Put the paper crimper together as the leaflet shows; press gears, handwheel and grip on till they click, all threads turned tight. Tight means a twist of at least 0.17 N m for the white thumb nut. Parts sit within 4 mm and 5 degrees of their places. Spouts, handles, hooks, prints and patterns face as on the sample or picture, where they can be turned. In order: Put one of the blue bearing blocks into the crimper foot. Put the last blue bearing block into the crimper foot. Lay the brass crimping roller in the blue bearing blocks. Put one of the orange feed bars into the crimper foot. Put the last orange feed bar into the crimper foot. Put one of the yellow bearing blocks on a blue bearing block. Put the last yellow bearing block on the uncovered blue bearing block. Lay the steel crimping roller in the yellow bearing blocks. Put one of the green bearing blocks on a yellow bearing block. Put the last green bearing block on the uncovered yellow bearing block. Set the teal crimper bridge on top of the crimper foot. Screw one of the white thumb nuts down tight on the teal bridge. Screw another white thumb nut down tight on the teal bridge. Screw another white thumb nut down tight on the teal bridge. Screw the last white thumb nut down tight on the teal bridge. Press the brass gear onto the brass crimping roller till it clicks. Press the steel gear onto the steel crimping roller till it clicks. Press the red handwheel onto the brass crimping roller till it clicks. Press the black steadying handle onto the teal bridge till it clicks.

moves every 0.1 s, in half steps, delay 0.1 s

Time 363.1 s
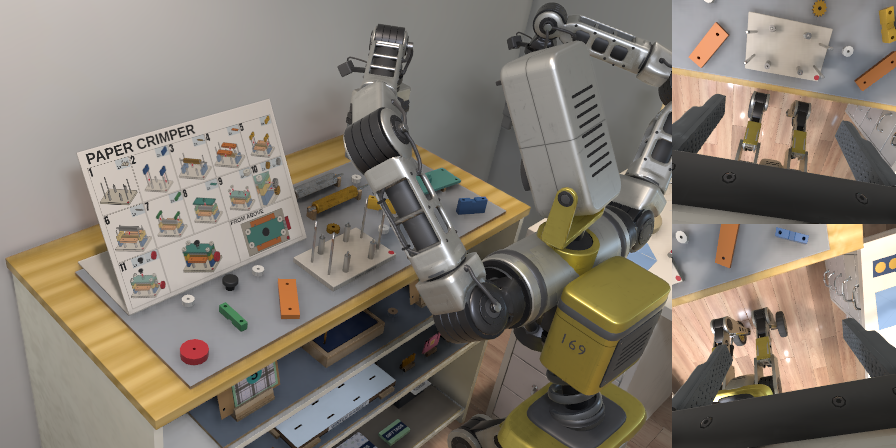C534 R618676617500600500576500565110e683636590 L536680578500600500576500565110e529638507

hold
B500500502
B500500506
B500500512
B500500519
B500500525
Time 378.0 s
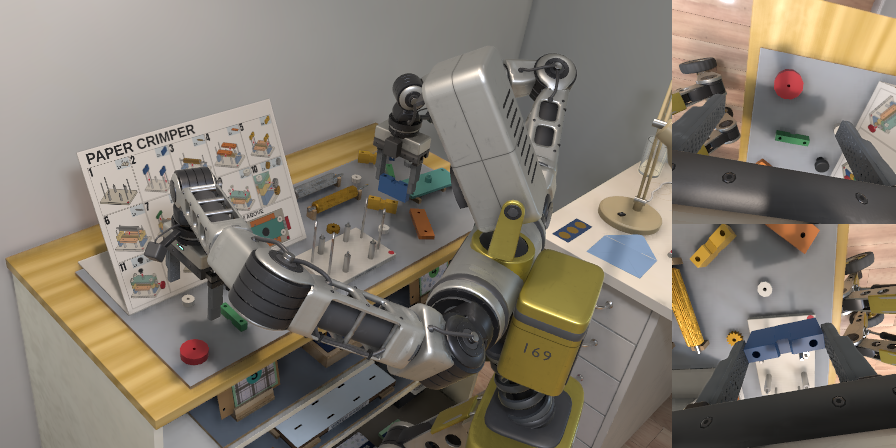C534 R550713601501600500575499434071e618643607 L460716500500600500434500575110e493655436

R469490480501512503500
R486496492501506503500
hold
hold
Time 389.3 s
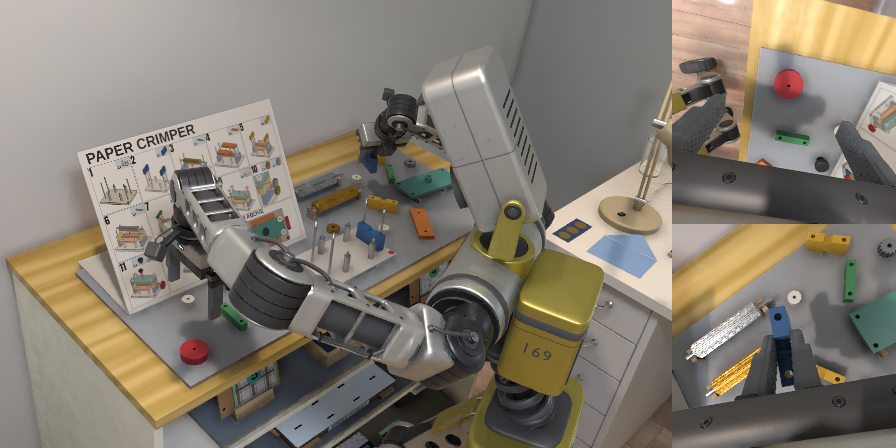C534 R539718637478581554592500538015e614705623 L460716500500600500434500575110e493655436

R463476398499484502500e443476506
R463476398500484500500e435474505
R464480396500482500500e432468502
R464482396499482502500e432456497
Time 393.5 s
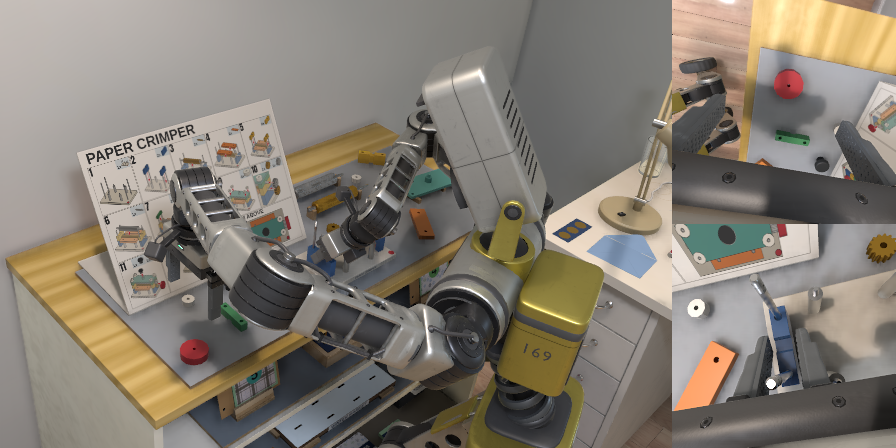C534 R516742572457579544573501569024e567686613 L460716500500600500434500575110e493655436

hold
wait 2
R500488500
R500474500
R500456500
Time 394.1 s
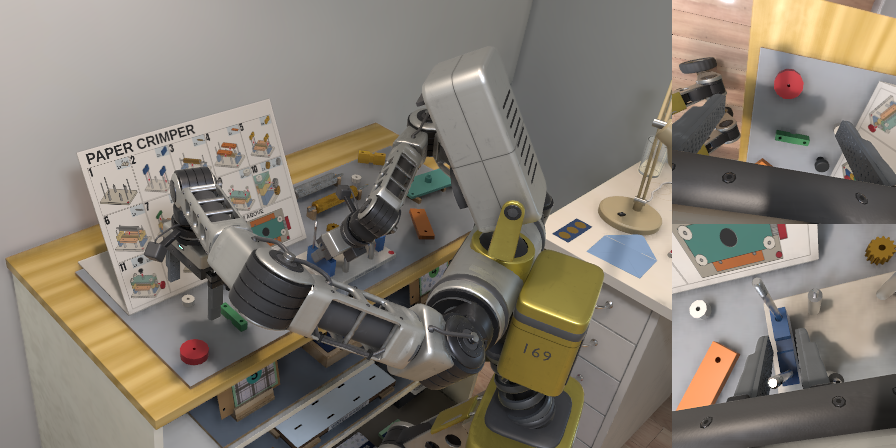C534 R516740572457579544573501569024e567684613 L460716500500600500434500575110e493655436

R500442500
R499434502
R498432504497502501500
R502440512493508501500
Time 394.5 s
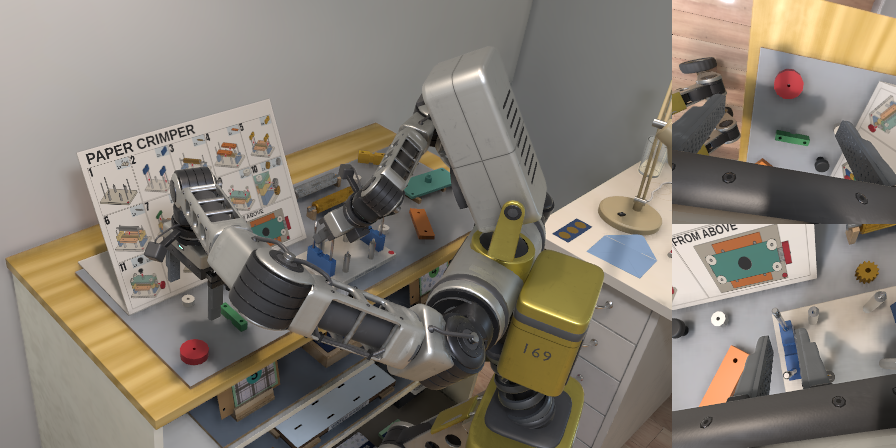C534 R516724572457579544573502568024e570677613 L460716500500600500434500575110e493655436

R504452521488512502520
R504470532486518503500
R504484541483522504500
R504496541481524503500
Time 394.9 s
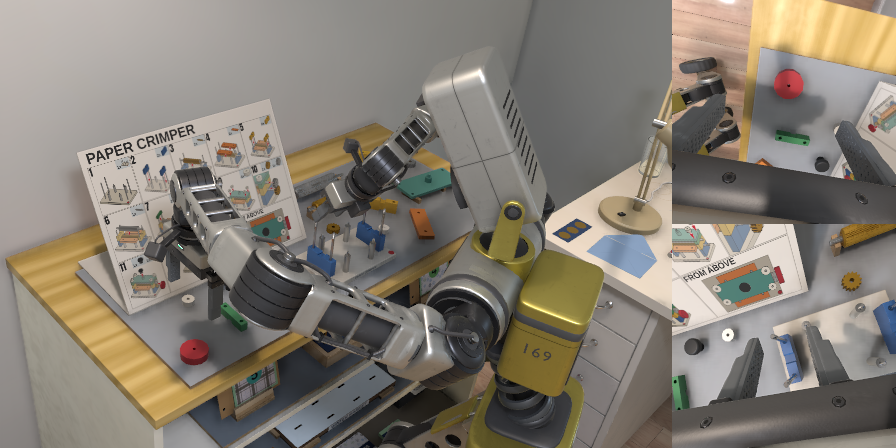C534 R517718579461583540581510558044e577676617 L460716500500600500434500575110e493655436

R504504541480524502500
R506510542480524502500
R507514544482526501500
R507516546480528500500
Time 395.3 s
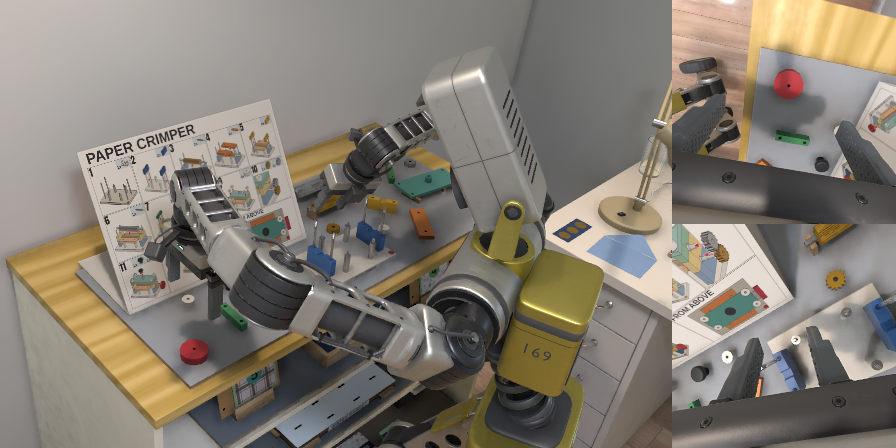C534 R518720588467588534590519539044e586679621 L460716500500600500434500575110e493655436

R506516548480530502500
R508516549480532500500
R508518549480532500500e532504507
R505518550480532500500e530504506
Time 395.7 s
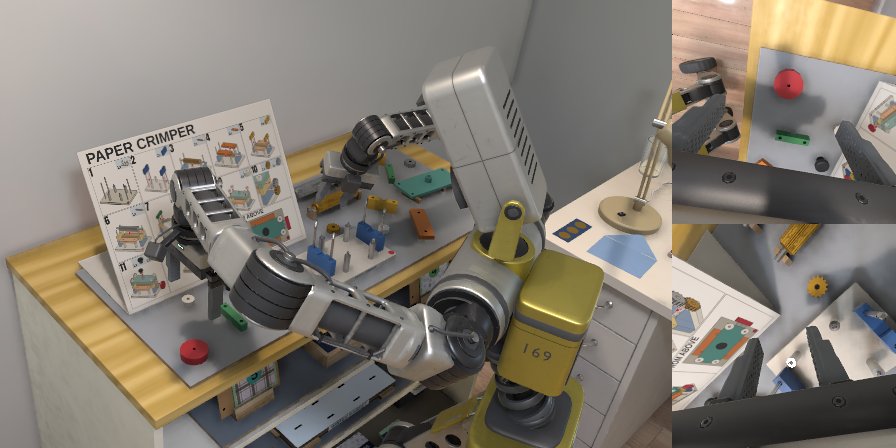C534 R519724599474593527596523514044e594682623 L460716500500600500434500575110e493655436

R507516551481532499500e522514505
R507516551482532497500e520510504
R508516549484532497500e516508503
R508516549484534497500
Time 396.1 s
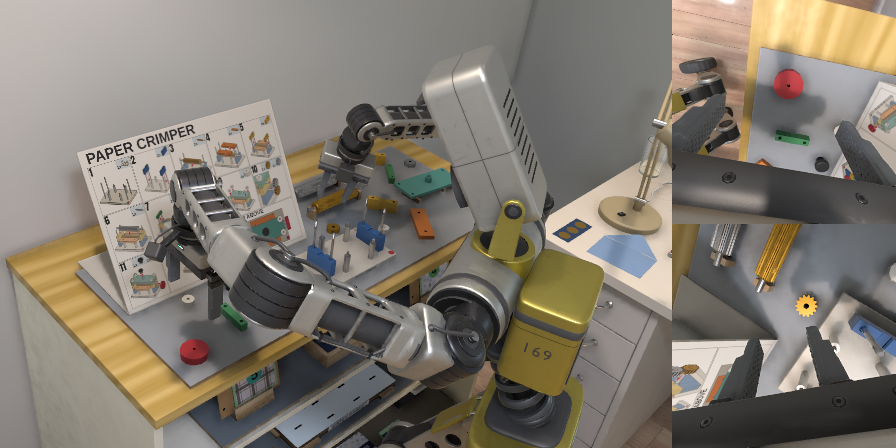C534 R521727610481596520597522487044e598684624 L460716500500600500433500575110e493655436

R507516551484534496500
R507518551484534496500
R508516549485534494500
R508516549487534495500
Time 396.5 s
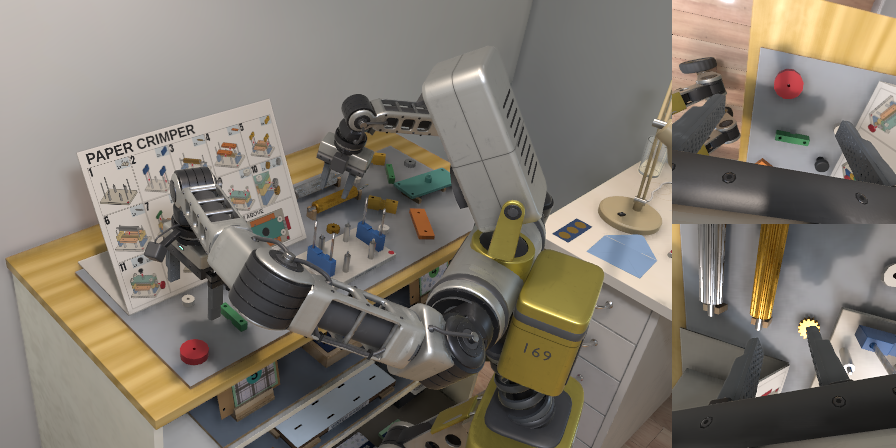C534 R522731621489599511590515459044e600686624 L460716500500600500433500575110e493655436

R505516550487534495500
R507516551488534493500
R508516549489532491500
R506520542490530492500
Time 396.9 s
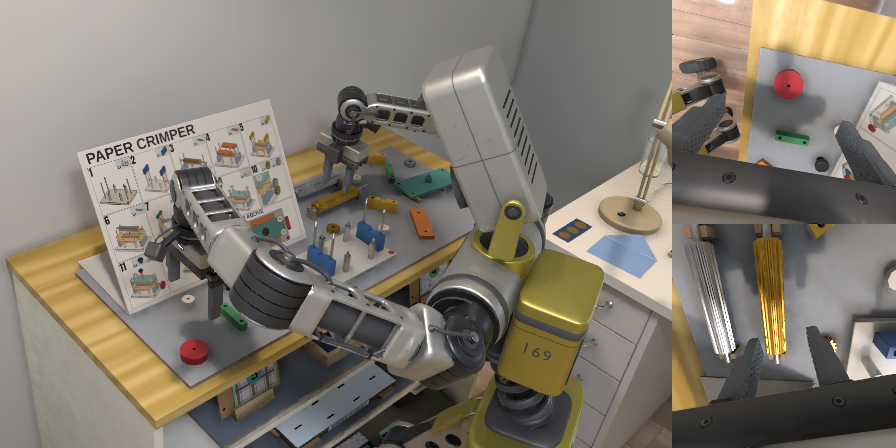C534 R524735632496600504577505437044e598687624 L460716500500600500434500575110e493655436

R505522535493524495500
R504520521495514496500
R502516510499506497500
R499510502500502500500
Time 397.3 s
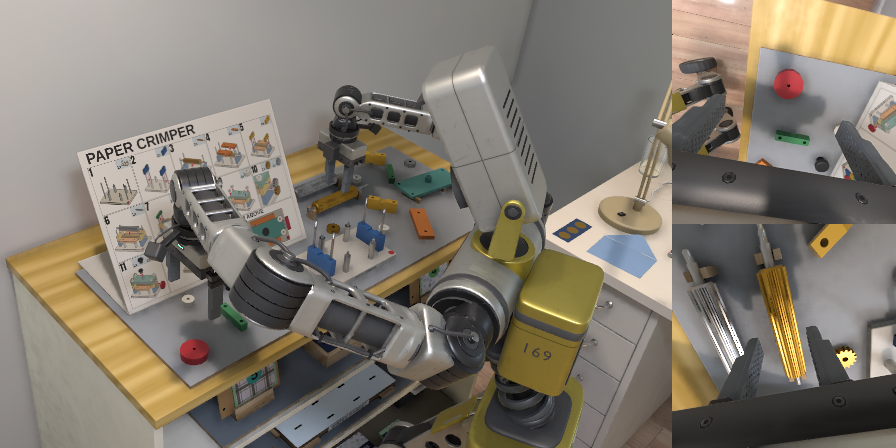C534 R525739637500600500569500427044e596689624 L460716500500600500434500575110e493655436

hold
hold
R500498500
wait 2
R500510500
